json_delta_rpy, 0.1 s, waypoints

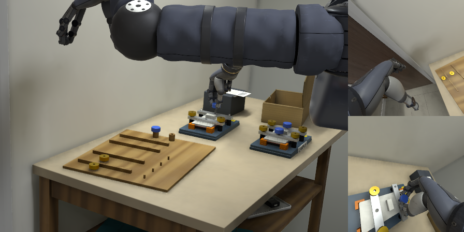R 468 -641 80, 1 0 -100, 56 -83 1, 20, tips 16 28 124, 24 63 125, 7 64 125, -10 43 56, -22 42 51. L 611 -4 357, 0 0 -100, -100 0 0, 96, tips 15 12 123, 21 -106 124, 4 -106 125, -13 -107 122, -28 -104 102. Base. Camera 72 1142 578, 28 -92 -29, -95 -30 6

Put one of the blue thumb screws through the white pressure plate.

{"right": {"position": {"x": 1.3, "y": 2.5, "z": -2.0}, "rotation": {"roll": 0.2, "pitch": 0.3, "yaw": -0.6}, "grip": 0.06, "thumb": {"thumb_x": 0.4, "thumb_y": 10.1, "thumb_z": -2.7}, "index": {"index_x": -0.8, "index_y": -4.5, "index_z": -0.7}, "middle": {"middle_x": -0.3, "middle_y": -4.2, "middle_z": -1.4}, "ring": {"ring_x": -0.2, "ring_y": -0.1, "ring_z": -0.3}, "little": {"little_x": 0.4, "little_y": -0.1, "little_z": 0.1}}, "left": {"position": {"x": -0.1, "y": 0.1, "z": -0.1}}}
